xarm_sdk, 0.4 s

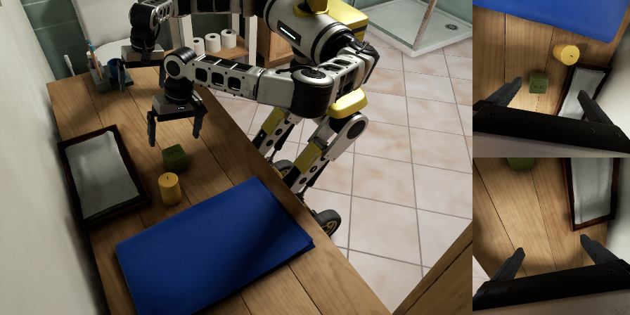R 537 -140 165, 22 0 -98, 98 0 22, 110. L 537 122 166, 22 0 -98, 98 0 22, 110. Base. Camera 711 786 794, -32 -60 -73, -88 48 -1
right.set_servo_cartesian([536.6, -140.0, 164.6, 167.6, 0.3, 90.1])
right.set_gripper_position(847)
left.set_servo_cartesian([537.3, 122.3, 165.6, 167.4, 0.2, 89.9])
left.set_gripper_position(850)
base.move(0.0, 0.0, 0.0)

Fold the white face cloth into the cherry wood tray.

finish()
